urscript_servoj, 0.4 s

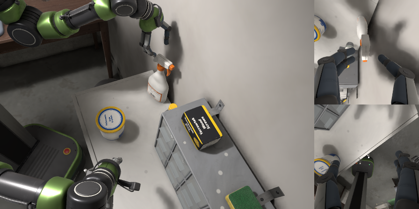R joints -7 34 65 43 -97 91, 658 -69 1082, 4 6 -100, 20 -98 -5, 126, tips 0 -75 146, 12 74 147, -12 74 147. L joints 18 14 106 -22 -73 -133, 610 423 1164, 34 -1 -94, 44 88 15, 54, tips 0 36 145, 12 -34 147, -12 -35 147. Torso joints 837. Camera 766 -168 1778, -11 50 -86, 93 35 9
servoj([-0.1169, 0.5896, 1.1346, 0.7580, -1.6977, 1.5823]) # right
rq_move(0) # right
set_thumb([0.000, -0.075, 0.146]) # right
set_index([0.012, 0.074, 0.147]) # right
set_middle([-0.012, 0.074, 0.147]) # right
servoj([0.3227, 0.2460, 1.8545, -0.3868, -1.2811, -2.3175]) # left
rq_move(147) # left
set_thumb([0.000, 0.036, 0.145]) # left
set_index([0.012, -0.034, 0.147]) # left
set_middle([-0.012, -0.035, 0.147]) # left
set_torso([0.837])

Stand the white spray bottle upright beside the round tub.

servoj([0.3054, 0.2385, 1.7479, -0.4215, -1.1862, -2.2476]) # left
rq_move(168) # left
set_thumb([0.000, 0.030, 0.145]) # left
set_index([0.012, -0.028, 0.147]) # left
set_middle([-0.012, -0.029, 0.147]) # left
